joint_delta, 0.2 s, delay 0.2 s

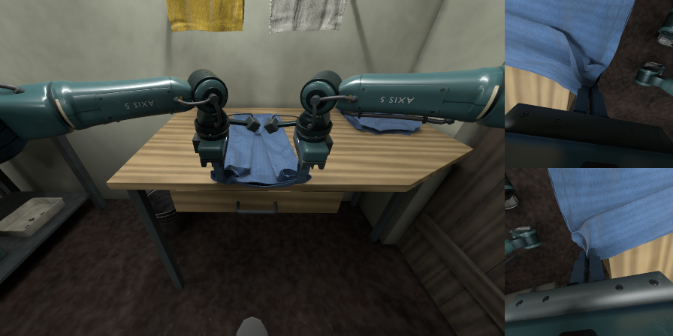R joints 115 31 -107 95 -76 81 151, 498 -123 849, 14 0 -99, 99 0 14, 5. L joints 107 25 -97 90 -82 87 154, 504 81 851, 14 0 -99, -99 1 -14, 4. Torso joints 193. Base. Head 0 35. Camera 118 0 1138, 82 0 -57, 0 -100 0

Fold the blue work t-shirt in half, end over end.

R546531521589526531557502 L537529524587533530560496 B500500500
